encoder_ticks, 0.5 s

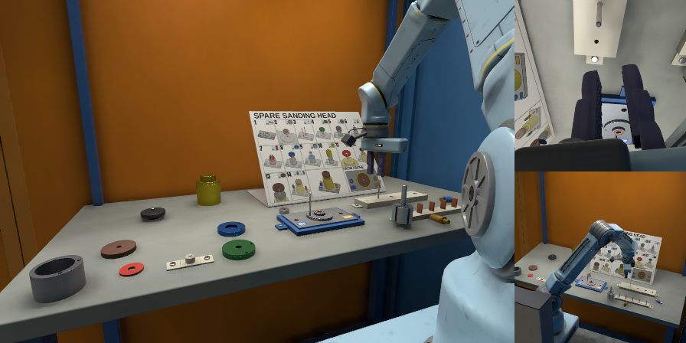R joints 45 37 25 97 -36 58 44, 530 -252 101, 1 -1 -100, -95 -32 0, 17. Torso joints 521. Camera -29 265 229, 93 -31 -18, -32 -95 -1
2560,2474,2333,3150,1642,2708,2550,17,521

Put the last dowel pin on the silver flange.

2579,2502,2340,3107,1626,2733,2532,18,521
